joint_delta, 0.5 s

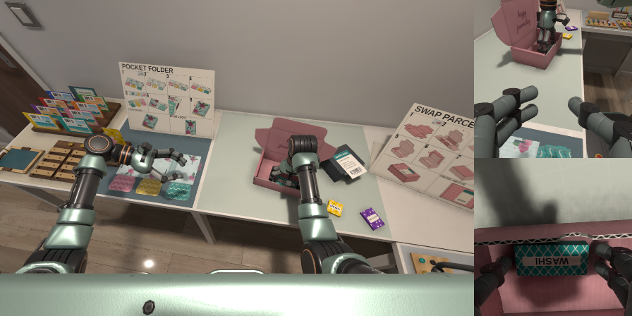R joints 13 -6 86 -6 -99 -71, 490 -197 829, 0 0 -100, 32 95 0, 94, tips 0 -56 146, 12 55 147, -12 55 147. L joints 10 26 87 88 -95 6, 467 192 969, -1 -88 -47, -100 1 0, 34, tips 0 26 145, 12 -25 147, -12 -25 147. Torso joints 796. Base. Head 0 56. Camera 125 1 1545, 56 0 -83, 0 -100 0

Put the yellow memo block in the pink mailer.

R517498599495386489499t500503500i500498500m500498500 L500500500500500500499t500500500i500500500m500500500 B500500500
